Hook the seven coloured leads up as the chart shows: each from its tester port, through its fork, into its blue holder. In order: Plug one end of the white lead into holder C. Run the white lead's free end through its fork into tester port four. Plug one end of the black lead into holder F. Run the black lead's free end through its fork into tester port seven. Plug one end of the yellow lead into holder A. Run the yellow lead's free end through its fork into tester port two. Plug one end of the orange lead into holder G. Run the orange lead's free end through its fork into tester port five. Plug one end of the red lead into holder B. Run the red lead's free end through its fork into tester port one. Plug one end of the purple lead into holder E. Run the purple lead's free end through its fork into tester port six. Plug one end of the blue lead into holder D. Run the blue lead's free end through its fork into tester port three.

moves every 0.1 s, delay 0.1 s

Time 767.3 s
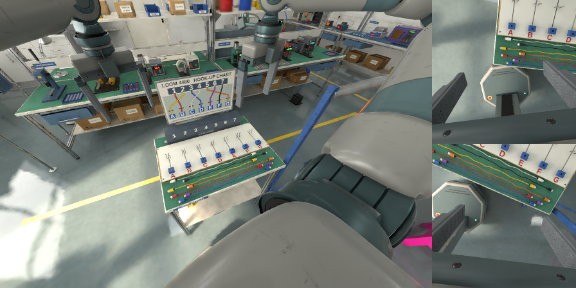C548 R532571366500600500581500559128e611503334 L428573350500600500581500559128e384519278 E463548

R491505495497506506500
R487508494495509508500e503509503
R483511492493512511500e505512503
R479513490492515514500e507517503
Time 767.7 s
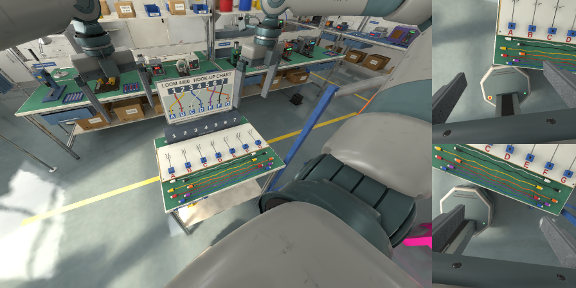C548 R529573365492600496585509552128e613506334 L428573350500600500581500559128e384519279 E463548

R475513489490518516500e509522504
R471512488487521518500e511527504
R467511489484524519500e512531505
R462509489481526521500e512535505
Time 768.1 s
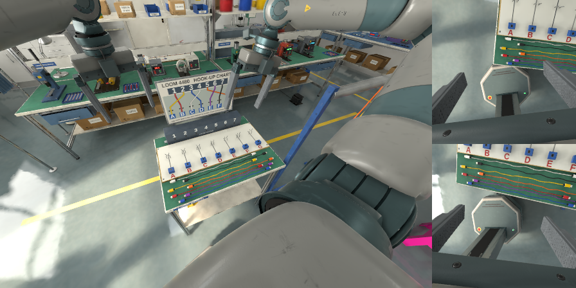C548 R520578362471595488590531530128e617515335 L428573350500600500581500559128e384519279 E463548

R459507490478529522500e512538505
R456503492474531523500e513542504
R455499495470533523500e512545504
R455495498466534523500e509550505
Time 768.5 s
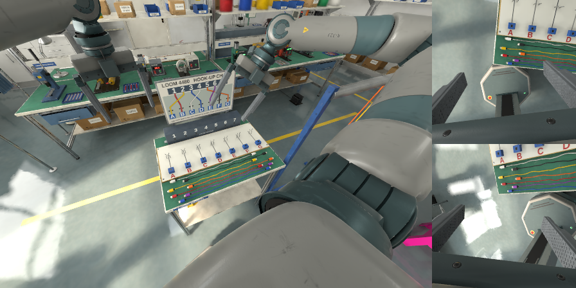C548 R507581360446582480584554493128e620525336 L428573350500600500581500559128e384519278 E463548

R455492503462535523500e509555504
R457489508457536524500e506556503
R459489514453536524500e504559503
R463489521449536523500e500563502
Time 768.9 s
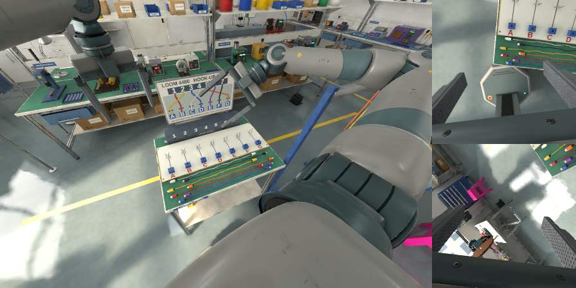C548 R490579362415548480547555431128e624546337 L428573350500600500581500559128e384519278 E463548

R467493526445534523500e498565501
R471497531441533523500e492568501
R474505534438531523500
R477514536436529522500
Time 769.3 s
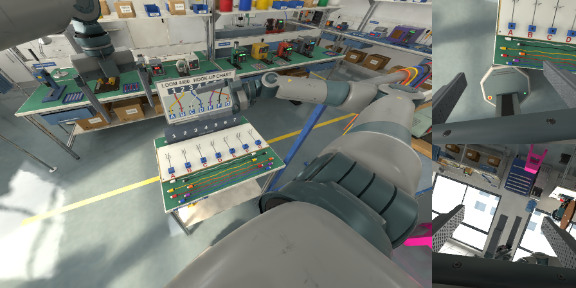C548 R478577372401514498502502400128e622568338 L428573350500600500581500559128e384519278 E463548

R479525536434527522500
R480536533433525521500
R481547528433524520500e473564497
R480557520433523519500e469560497
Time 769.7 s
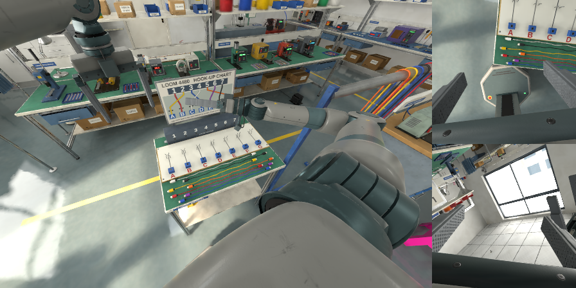C548 R472584383403497523484437424128e617584337 L428573350500600500581500559128e384519278 E463548

R478566511434522517500e466557496
R477571501435521516500e463554496
R477570494439520515500e461551495
R481561494445521514500e461546494
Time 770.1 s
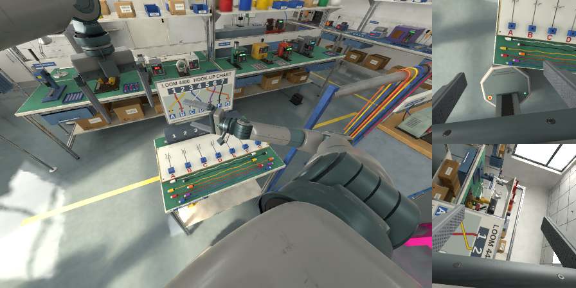C548 R464609389413507550495400507128e603609335 L428573350500600500581500559128e384519278 E463548

R486550497451523513500e461542493
R491542498456524512500e462538493
R493538496460524511500e462535492
R494536492462523510500e462532492
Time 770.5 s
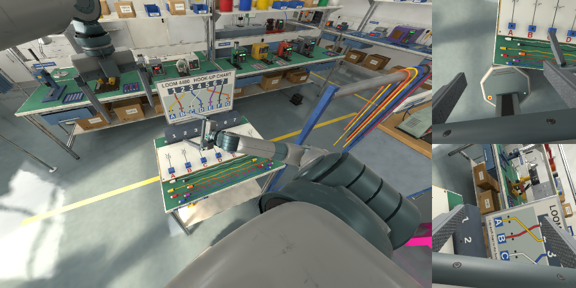C548 R459627389426526562521422559128e591623332 L429573350500600500581500559128e384519279 E463548

R494535487464522509500e463529491
R494533483467521508500e464527491
R495530479470519507500e465524491
R495528477472518506500e467521491
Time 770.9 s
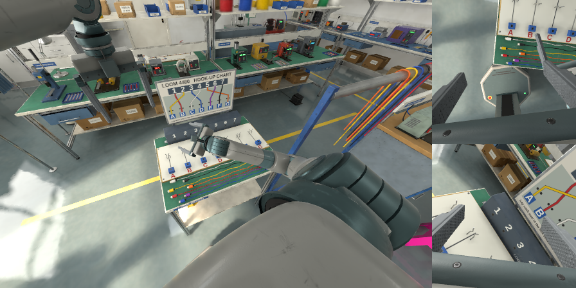C548 R458638386437543564544451576128e581631330 L429573350500600500581500559128e384519279 E463548

R495525476474517505500e469519491
R496521476477515504500e471516492
R497518478480514503500e473513493
R499514481483513502500e477511494
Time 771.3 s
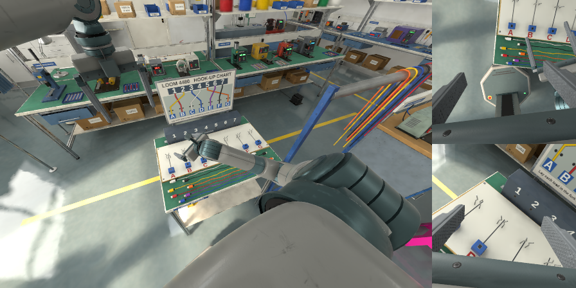C548 R456647378446559560562480576128e571638326 L429573350500600500581500559128e384519279 E463548

R500510485486511502500
R502507489488510501500
R502504492491508501500
R502502494494506500500
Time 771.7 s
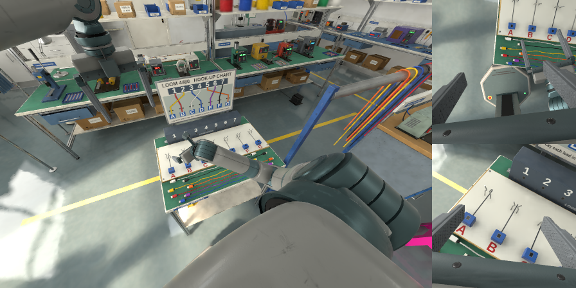C548 R456652373453568555574497567128e563642323 L429573350500600500581500559128e385519279 E463548

R501501495496504500500
R501500497
hold
hold
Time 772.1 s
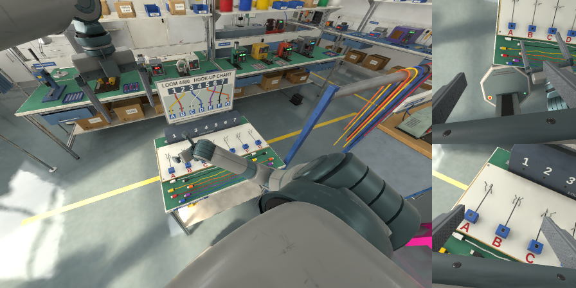C548 R457652372455571554577500564128e562643323 L429573350500600500581500559128e385519279 E463548

hold
hold
R499498497
hold
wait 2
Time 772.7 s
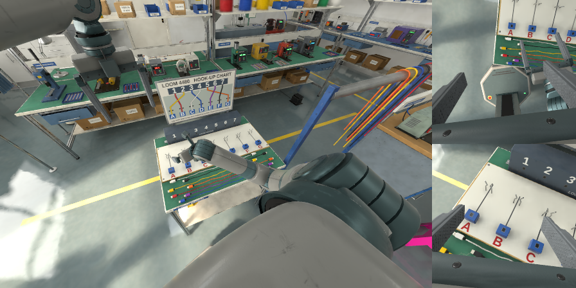C548 R456652371455571554577500564128e562643323 L429573350500600500581500559128e385519279 E463548

hold
B502495495
B505485485
B509472473
B513459461
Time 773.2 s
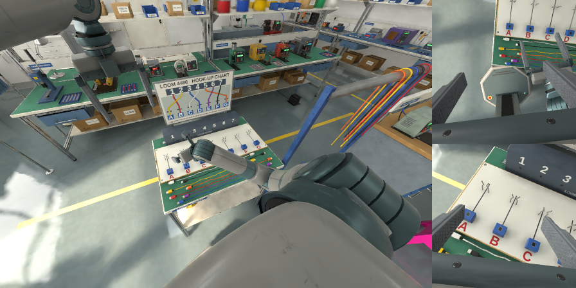C548 R457652372455571554577499564128e563643324 L429572351501600500581499559128e386519281 E463548

B515450452
B516445446
B517443444
B516445447
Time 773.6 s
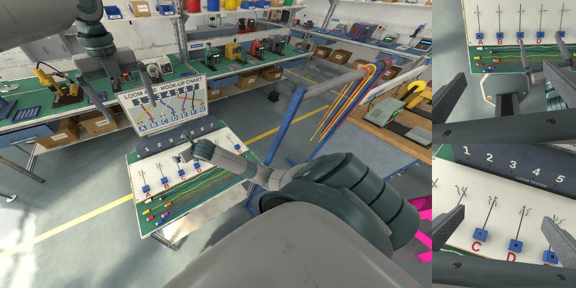C548 R457653371455571554577500564128e566643323 L429573350500600499581500559128e388519283 E463548

B514452453
B512461461
B509472472
B505486485
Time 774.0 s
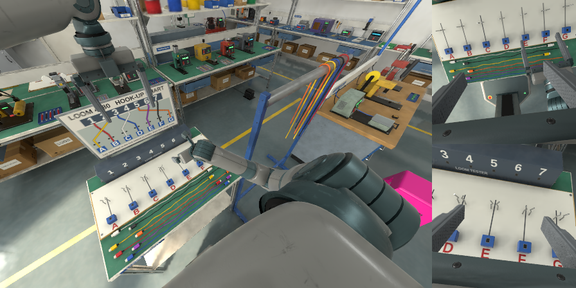C548 R456652370454571554577501564128e561643321 L428573349500600499581501559128e384518279 E463548

hold
hold
R499498497
hold
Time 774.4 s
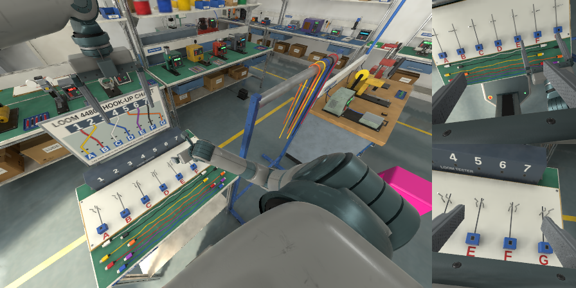C548 R456652371455571554577500564128e561643323 L428572350500600500581500559128e384519279 E463548

hold
L503500502
hold
hold
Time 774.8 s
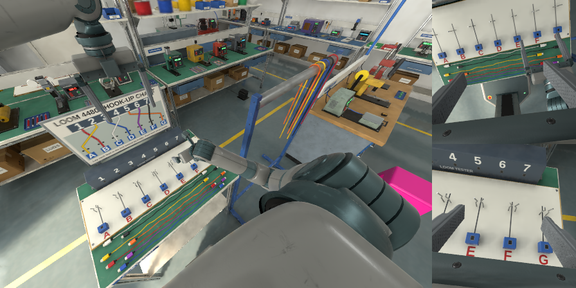C548 R456652371455571554577500564128e561643322 L429573350500600500581500559128e384519278 E463548

hold
hold
hold
hold
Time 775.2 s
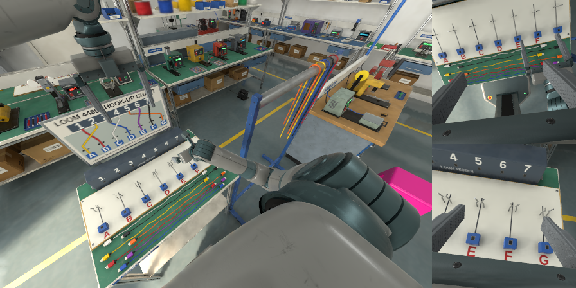C548 R457652371455571554577500564128e562643323 L429573350500600500581500559128e385519279 E463548

E503501
E521504
E551509
E584514
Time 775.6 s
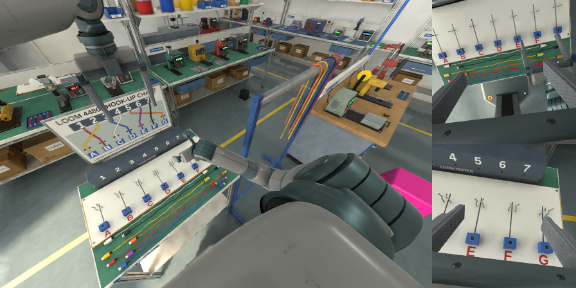C549 R463652373457571556580500560128e566643319 L434573353500600500583500555128e387518284 E466549

E606518
E611519
E595516
E563511
